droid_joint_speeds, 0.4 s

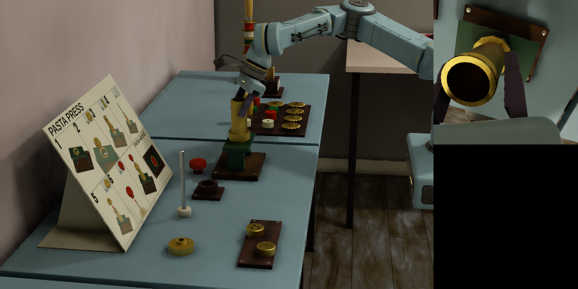R joints 52 76 91 107 108 -73 53, 632 -4 167, 43 20 -88, 45 -89 1, 52. Torso joints 499. Camera 341 1790 727, 18 -92 -34, -98 -18 -2

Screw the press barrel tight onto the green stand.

[-0.43, 0.00, -0.03, -0.73, 1.06, -1.01, -1.52, 0.28, 0.000]
